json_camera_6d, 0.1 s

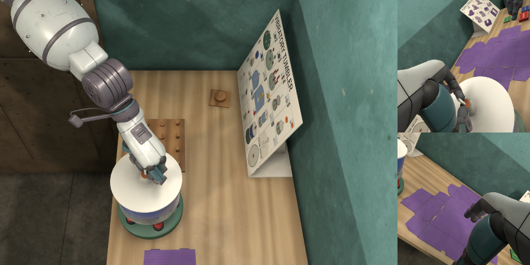R -232 411 788, -4 56 83, 100 -4 7, 119, tips 21 -14 152, 30 130 154, 6 130 154. L -123 99 995, 0 57 82, -73 -56 39, 5, tips 24 -39 133, 27 -74 136, 9 -55 81. Base. Camera 1098, 3 -55 -83
{"right": {"position": [-0.232, 0.411, 0.788], "rotation": [-0.077, -0.828, 0.555, 0.996, -0.045, 0.072], "gripper": 0.119, "thumb": [0.021, -0.014, 0.152], "index": [0.030, 0.130, 0.154], "middle": [0.006, 0.130, 0.154]}, "left": {"position": [-0.123, 0.099, 0.995], "rotation": [-0.680, 0.603, -0.417, -0.733, -0.555, 0.393], "gripper": 0.005, "thumb": [0.024, -0.039, 0.133], "index": [0.027, -0.074, 0.136], "middle": [0.009, -0.055, 0.081]}, "base": [0.000, 0.000, 0.000]}

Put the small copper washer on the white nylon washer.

{"right": {"position": [-0.233, 0.411, 0.788], "rotation": [-0.077, -0.828, 0.555, 0.996, -0.045, 0.072], "gripper": 0.119, "thumb": [0.021, -0.014, 0.152], "index": [0.030, 0.130, 0.154], "middle": [0.006, 0.130, 0.155]}, "left": {"position": [-0.123, 0.099, 0.995], "rotation": [-0.680, 0.603, -0.417, -0.733, -0.555, 0.393], "gripper": 0.007, "thumb": [0.024, -0.037, 0.133], "index": [0.027, -0.076, 0.136], "middle": [0.009, -0.055, 0.081]}, "base": [0.000, 0.000, 0.000]}
